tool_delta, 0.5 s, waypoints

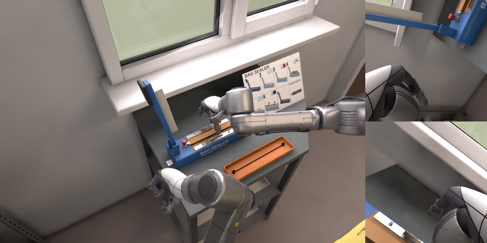R 63 680 622, -6 100 6, -50 -9 86, 67, tips 9 -6 134, 17 107 136, 7 47 80, -11 43 71. L -97 634 290, -54 82 -21, 45 7 -89, 9, tips 17 -33 122, 19 -69 123, 6 -47 80, -11 -44 71. Base. Camera 1506, -4 73 68, 100 5 0

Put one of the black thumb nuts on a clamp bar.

R526456500502501459474t504521500i500486500m500500500r500500500 L500500500500500500499t500500500i500501500m500500500r500500499 B500500500
